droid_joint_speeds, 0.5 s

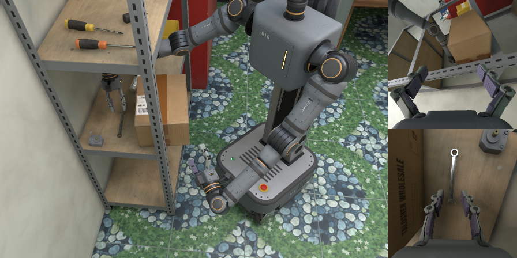R joints 39 37 45 49 -91 100, 564 -469 667, 14 34 -93, 83 -56 -8, 40. L joints 31 -2 34 92 -107 -42, 473 -22 713, -27 -95 18, 28 -26 -93, 106. Torso joints 550. Camera 941 590 1812, -38 -50 -78, -78 63 -2

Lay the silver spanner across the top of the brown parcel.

[-0.08, -0.12, 0.14, -0.18, 0.10, 0.16, 0.62, 0.00, 0.00, 0.00, 0.00, 0.00, 0.00, 0.00, 0.000]
